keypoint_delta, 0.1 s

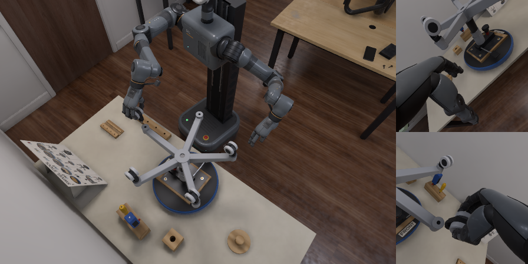R -296 1049 777, 1 100 0, -52 1 -85, 37, tips 16 19 124, 26 73 125, 6 73 125, -15 73 121. L 301 1192 727, 1 100 0, 75 -1 66, 96, tips 17 11 122, 29 -103 124, 6 -105 125, -13 -41 67. Base. Camera 1516, -1 84 54, 100 1 0

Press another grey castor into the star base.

R516499486496500484504500514t507551476i497469488m500483495r501492498 L500500500t500501500i500498500m500500500r500500500
